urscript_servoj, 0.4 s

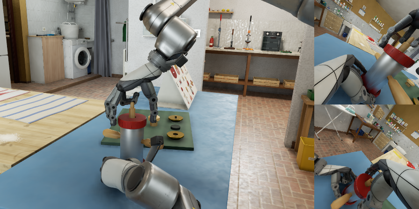R joints 105 59 -110 112 -117 43 -107, 586 -139 147, -1 -2 -100, 95 31 -1, 85, tips 10 1 134, 26 101 136, 7 102 136, -11 44 71. L joints 30 24 -61 97 1 -24 117, 591 -122 26, -3 -92 -39, -100 1 4, 45, tips 12 -8 134, 17 -90 136, 7 -48 67, -11 -47 60. Torso joints 779. Base. Camera 395 511 381, 19 -94 -27, -98 -21 4
servoj([1.8246, 1.0378, -1.9182, 1.9633, -2.0438, 0.7446, -1.8760]) # right
rq_move(46) # right
set_thumb([0.010, 0.001, 0.134]) # right
set_index([0.026, 0.101, 0.136]) # right
set_middle([0.007, 0.102, 0.136]) # right
set_ring([-0.011, 0.044, 0.071]) # right
servoj([0.5292, 0.4144, -1.0724, 1.6973, 0.0168, -0.4141, 2.0374]) # left
rq_move(144) # left
set_thumb([0.012, -0.008, 0.134]) # left
set_index([0.017, -0.090, 0.136]) # left
set_middle([0.007, -0.048, 0.067]) # left
set_ring([-0.011, -0.047, 0.060]) # left
set_torso([0.779])
set_base([0.000, 0.000, 0.0000])

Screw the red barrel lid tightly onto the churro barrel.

servoj([1.8205, 1.0607, -1.9276, 1.9532, -2.0194, 0.6738, -1.9603]) # right
rq_move(48) # right
set_thumb([0.011, 0.002, 0.134]) # right
set_middle([0.007, 0.101, 0.136]) # right
set_ring([-0.011, 0.044, 0.070]) # right
servoj([0.5291, 0.4132, -1.0722, 1.6962, 0.0165, -0.4147, 2.0376]) # left
rq_move(181) # left
set_thumb([0.014, -0.032, 0.132]) # left
set_index([0.018, -0.068, 0.133]) # left
set_middle([0.007, -0.048, 0.068]) # left
set_ring([-0.011, -0.046, 0.060]) # left
set_base([0.000, 0.000, -0.0004])
